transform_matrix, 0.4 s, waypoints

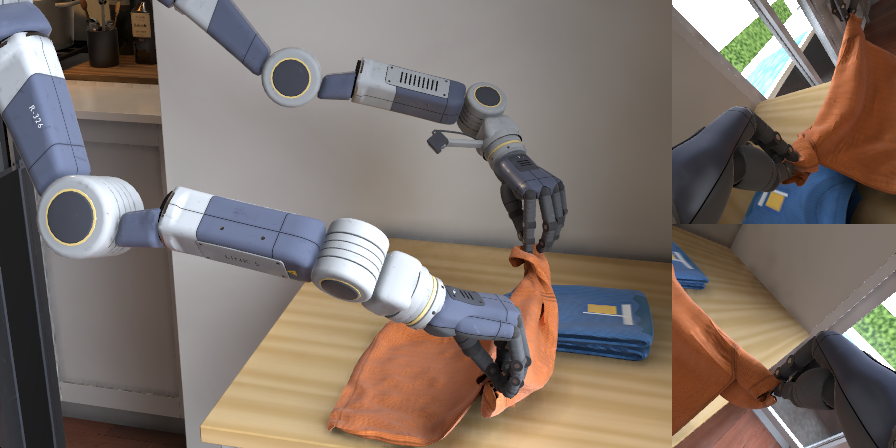R 702 -232 146, 28 13 -95, 86 40 31, 0, tips 13 45 125, 24 52 126, 3 45 124, -12 47 122, -28 49 110. L 702 163 147, 20 -24 -95, -61 73 -31, 0, tips 13 -41 124, 23 -50 126, 4 -53 125, -13 -47 121, -27 -49 109. Base. Camera 789 -1219 707, -25 90 -36, 96 26 -1
right matrix: -0.421 0.864 0.278 0.702 0.907 0.399 0.132 -0.232 0.003 0.308 -0.951 0.146; gripper: 0.000; thumb: 0.013 0.045 0.125; index: 0.024 0.052 0.126; middle: 0.003 0.045 0.124; ring: -0.012 0.047 0.122; little: -0.028 0.049 0.110
left matrix: -0.766 -0.612 0.197 0.702 -0.643 0.729 -0.235 0.163 0.001 -0.307 -0.952 0.147; gripper: 0.000; thumb: 0.013 -0.041 0.124; index: 0.023 -0.050 0.126; middle: 0.004 -0.053 0.125; ring: -0.013 -0.047 0.121; little: -0.027 -0.049 0.109
base: 0.000 0.000 0.000

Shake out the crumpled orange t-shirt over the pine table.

right matrix: -0.421 0.864 0.278 0.688 0.907 0.399 0.132 -0.233 0.003 0.308 -0.951 0.135; thumb: 0.019 0.076 0.109; index: 0.019 0.032 0.117; middle: 0.005 0.039 0.121
left matrix: -0.766 -0.612 0.197 0.688 -0.643 0.729 -0.236 0.162 0.001 -0.307 -0.952 0.136; thumb: 0.019 -0.071 0.110; index: 0.019 -0.032 0.117; middle: 0.004 -0.046 0.122
